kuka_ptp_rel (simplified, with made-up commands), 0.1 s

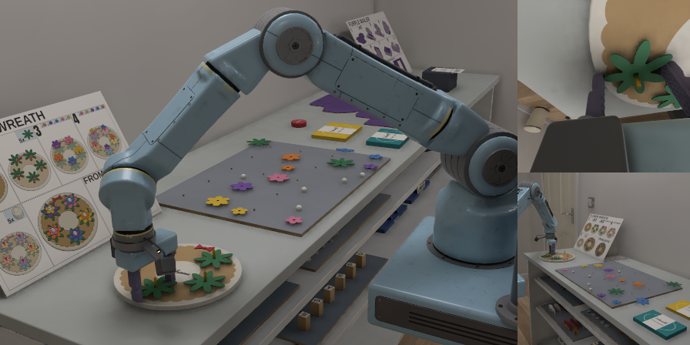R joints -41 53 3 82 -16 52 37, 505 408 26, 0 1 -100, -11 -99 -1, 65. Torso joints 493. Base. Camera -146 1094 563, 49 -81 -34, -86 -51 -3

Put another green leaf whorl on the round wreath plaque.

PTP_REL {A1 -0.07, A2 0.04, A3 -0.01, A4 -0.12, A5 -0.01, A6 0.09, A7 0.03}
GRIP(72.0)
